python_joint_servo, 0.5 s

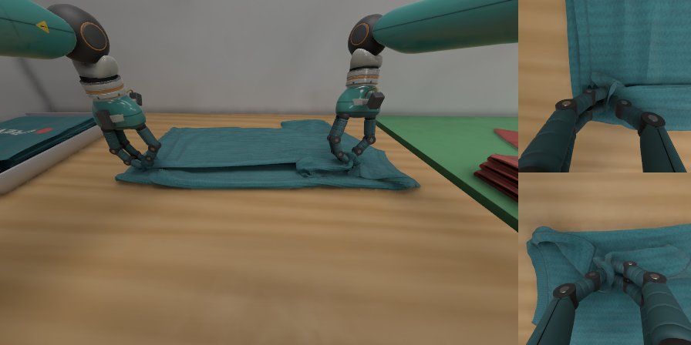R joints 69 50 -61 58 89 -96 -54, 505 -320 45, -29 7 -95, 27 96 -1, 1, tips 0 -3 145, 12 15 147, -12 15 146. L joints 79 30 -69 49 -102 76 -72, 617 153 36, 10 -2 -99, -27 -96 -1, 1, tips 0 13 146, 12 -3 147, -12 -6 146. Torso joints 486. Base. Head -14 35. Camera 194 -21 260, 79 -20 -57, -24 -97 0
right.servo_j([1.202, 0.869, -1.070, 1.004, 1.560, -1.675, -0.948])
right.gripper.move(0.001)
right.move_thumb(0.000, -0.003, 0.145)
right.move_index(0.012, 0.015, 0.147)
right.move_middle(-0.012, 0.015, 0.146)
left.servo_j([1.378, 0.525, -1.201, 0.852, -1.783, 1.323, -1.254])
left.gripper.move(0.001)
left.move_thumb(0.000, 0.013, 0.146)
left.move_index(0.012, -0.003, 0.147)
left.move_middle(-0.012, -0.006, 0.146)
torso.move(0.486)
base.move(0.000, 0.000, 0.000)
head.move(-0.246, 0.612)

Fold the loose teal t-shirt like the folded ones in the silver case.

right.servo_j([1.207, 0.843, -1.078, 0.955, 1.549, -1.674, -0.971])
right.gripper.move(0.000)
right.move_thumb(0.000, 0.026, 0.125)
right.move_index(0.012, -0.011, 0.135)
right.move_middle(-0.012, -0.010, 0.135)
left.servo_j([1.376, 0.507, -1.203, 0.819, -1.784, 1.311, -1.270])
left.gripper.move(0.000)
left.move_thumb(0.000, -0.019, 0.126)
left.move_index(0.012, 0.022, 0.132)
left.move_middle(-0.012, 0.018, 0.133)
